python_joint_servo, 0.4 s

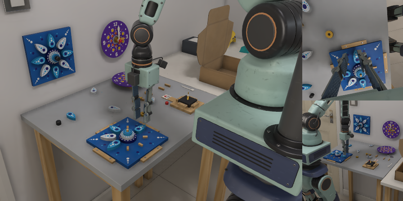R joints 18 43 21 125 -48 20 -51, 409 8 64, 0 0 -100, -100 -9 0, 31. Torso joints 430. Camera -173 578 562, 60 -64 -48, -72 -70 2
arm.servo_j([0.310, 0.755, 0.374, 2.183, -0.831, 0.350, -0.892])
arm.gripper.move(0.031)
torso.move(0.430)

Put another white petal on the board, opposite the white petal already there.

arm.servo_j([0.561, 0.816, 0.507, 2.028, -0.816, 0.507, -1.219])
